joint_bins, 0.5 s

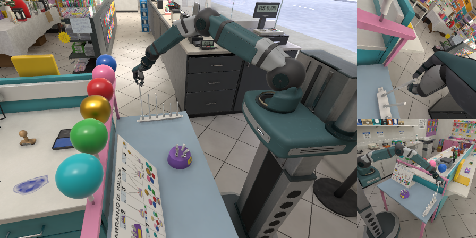R joints 46 64 63 16 0, 585 -523 139, 0 0 -100, 69 -72 0, 8, tips 15 30 124, 15 63 125, 6 43 74. Torso joints 829. Base. Camera 491 551 673, -11 -79 -60, -99 12 3

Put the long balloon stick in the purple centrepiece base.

128 128 127 128 128 0 128 133 128 129 122 128 128 128 128 128 128 128 128
